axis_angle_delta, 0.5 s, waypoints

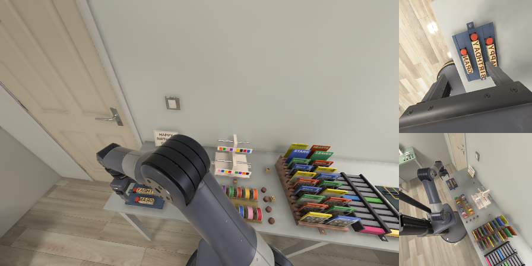R 289 489 152, 0 0 -100, 100 -3 0, 89. Base. Camera 25 164 729, 76 7 -65, 10 -100 0

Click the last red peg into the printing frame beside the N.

position: -0.1 -2.9 1.7; rotation: -0.78 0.62 0.00 0.4; gripper: 11.0
base: 0.0 0.0 0.0
